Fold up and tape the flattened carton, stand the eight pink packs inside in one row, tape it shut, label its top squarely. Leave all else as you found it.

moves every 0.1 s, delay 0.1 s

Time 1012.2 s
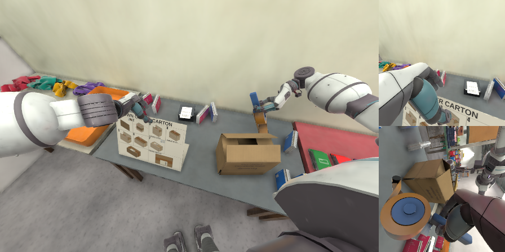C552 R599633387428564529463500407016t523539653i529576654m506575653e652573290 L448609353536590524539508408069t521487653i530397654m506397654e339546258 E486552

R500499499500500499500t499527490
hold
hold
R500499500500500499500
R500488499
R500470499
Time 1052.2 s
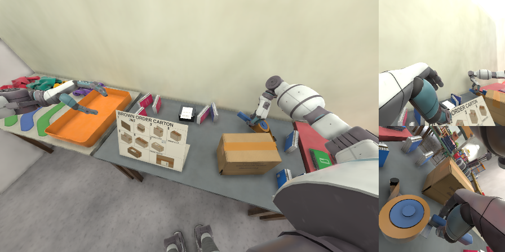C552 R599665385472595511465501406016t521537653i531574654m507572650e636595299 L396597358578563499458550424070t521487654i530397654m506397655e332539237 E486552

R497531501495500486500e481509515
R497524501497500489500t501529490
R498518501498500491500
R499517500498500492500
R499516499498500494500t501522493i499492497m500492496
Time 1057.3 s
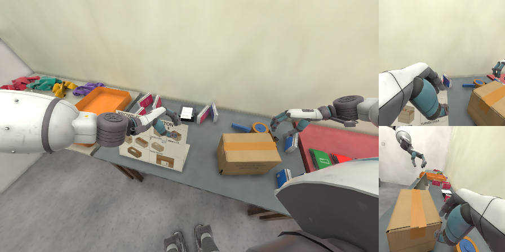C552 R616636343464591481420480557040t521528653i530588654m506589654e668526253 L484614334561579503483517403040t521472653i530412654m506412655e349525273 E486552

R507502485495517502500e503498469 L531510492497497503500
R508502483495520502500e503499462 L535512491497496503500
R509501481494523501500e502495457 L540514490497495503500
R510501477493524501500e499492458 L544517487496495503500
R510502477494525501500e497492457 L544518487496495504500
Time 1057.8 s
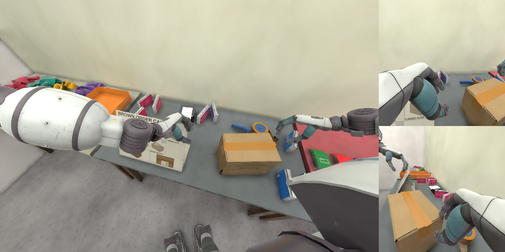C552 R619637335457589486444486581040t521528653i530588654m506589654e670525236 L500620329557582502489510401040t521472653i530412654m506412655e364528292 E486552

R510502477494525501500e496493456 L544520488496495504500
R509501478494525501500e495494457 L544519489496495504500
R509502478494524501500e494493462 L543525489496495503500
R508503479494523501500e493492468 L540530489496495503500
R505501486496515501500e495493479 L527522493498496502500
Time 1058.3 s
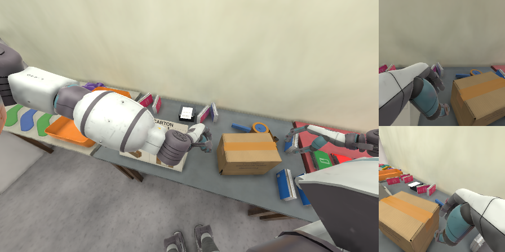C552 R624637324451587496485496599040t521528653i530588654m506589654e667521215 L523631323552586500497502400040t521472653i530412654m506412655e391538314 E486552

R501500495498506500500e498497492 L511510497
R499499500500501500500e500499499 Le501505500
Re500500501
hold
hold
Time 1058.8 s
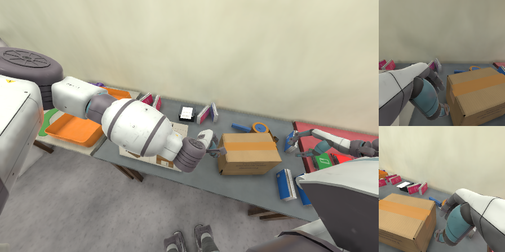C552 R625638320450586500499500600040t521528653i530588654m506589654e666519209 L530637321550586501501500400040t521472653i530412654m506412655e401545318 E486552

Re500504497
Re500509493
Re500513490
Re500515488
R500500500e499516488
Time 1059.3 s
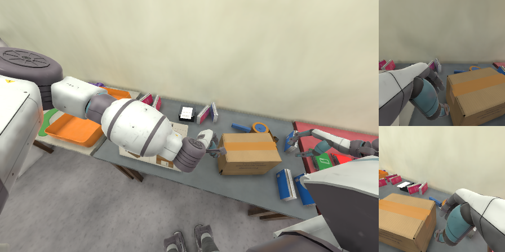C552 R625638321450586500499500600040t521528653i530588654m506589654e666522206 L530637321550586501501500400040t521472653i530412654m506412655e401545318 E486552

Re499517488
Re498518487
Re498520486
Re497521486
Re498518488
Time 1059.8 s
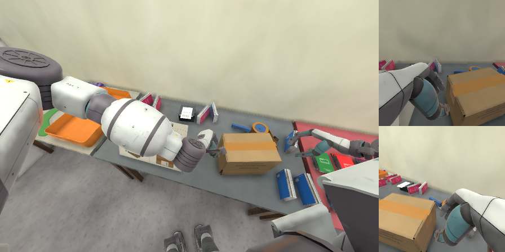C552 R625638321450587500499500600040t521528653i530588654m506589654e665531200 L530637321550586500501500400040t521472653i530412654m506412655e401545318 E486552

hold
hold
hold
hold
R499500500
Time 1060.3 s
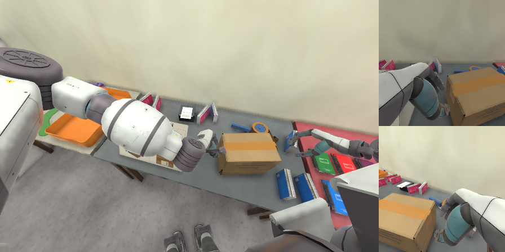C552 R625638321450587500499500600040t521528653i530588654m506589654e665536197 L530637321550586501501500400040t521472653i530412654m506412655e401545318 E486552

R497508500 L501508500
R493528500 L503528500e500531499
R489546500 L505546500e498557494
R487553500 L506554500
R485548500 L507548501500500500500e500557488
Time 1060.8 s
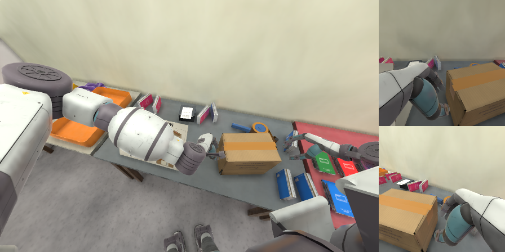C552 R622648321450586500499500600040t521528653i530588654m506589654e666541201 L531647321550587500501500400040t521472653i530412654m506412655e401557317 E486552

R483536499 L512537500e502552486
R482523499 L515524499e504544487
R484510499 L515511499e507531492
R488503499 L512503500500500500500e506519496
R494501499 Le503509498
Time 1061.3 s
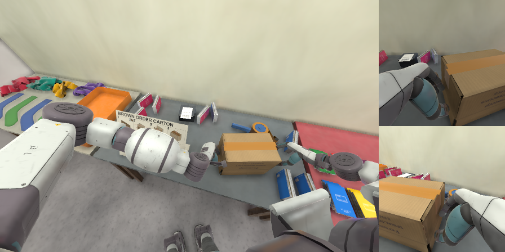C552 R614665321450586500499499600040t521528653i530588654m506589654e668549210 L537664321550587500500500400040t521472653i530412654m506412655e403581312 E486552

hold
Ri502501501 L504500499
Li502498501
R496497500498499500500 L504496500499501499500
R496488501494498500500e504478516 L504487501495501499500i503498501
